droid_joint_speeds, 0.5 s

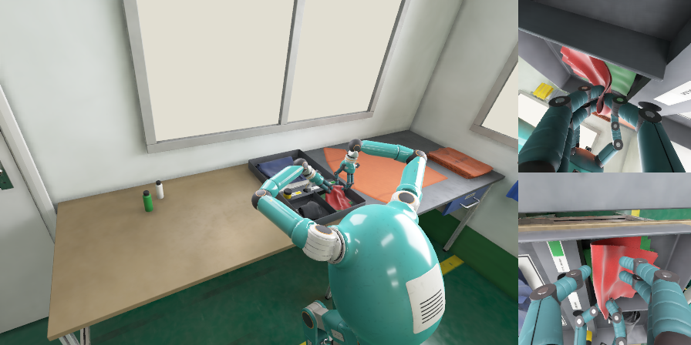R joints 124 92 -77 116 113 -86 -127, 454 -247 875, -4 14 -99, -100 0 4, 40, tips 0 -28 145, 12 28 146, -12 29 146. L joints 111 37 -61 90 -65 62 77, 456 -157 867, -29 -70 -65, 92 -3 -38, 0, tips 0 6 143, 12 -8 145, -12 -9 146. Torso joints 303. Base. Camera -348 805 1727, 70 -45 -55, -49 -87 8

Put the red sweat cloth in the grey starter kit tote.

[-0.01, -0.01, 0.01, 0.00, -0.05, 0.02, 0.00, 0.77, 0.000, 0.013, -0.003, 0.000, -0.010, -0.002, 0.000, -0.011, -0.002, 0.00, 0.00, 0.00, 0.00, 0.00, 0.00, 0.00, 1.00, 0.000, 0.000, 0.000, 0.000, 0.000, 0.000, 0.000, 0.000, 0.000, 0.000, 0.000, 0.000, 0.000]
